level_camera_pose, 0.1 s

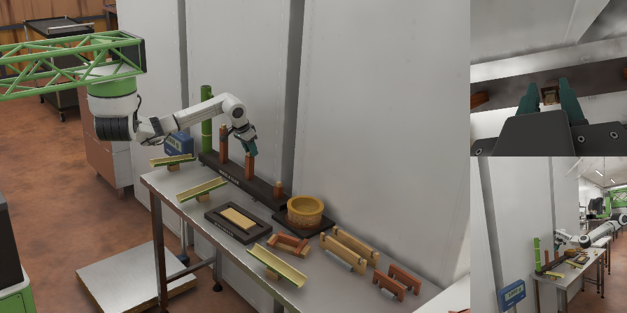R 73 883 1822, 32 92 24, 60 0 -80, 31. Camera 1048, 0 45 90, 100 -1 0
R518721706532592524560500420031

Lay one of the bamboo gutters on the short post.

R518719705
